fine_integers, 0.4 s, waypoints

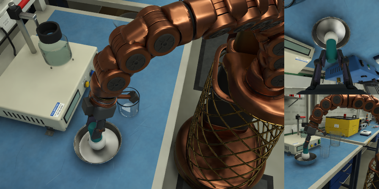R 465 -534 125, 23 -25 -94, 75 66 0, 33. Camera 768 -314 773, -57 -15 -81, -25 97 0
46454,-53430,12470,11640,25636,-1988,3255

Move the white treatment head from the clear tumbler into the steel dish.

46441,-53417,11427,11640,25646,-2011,0
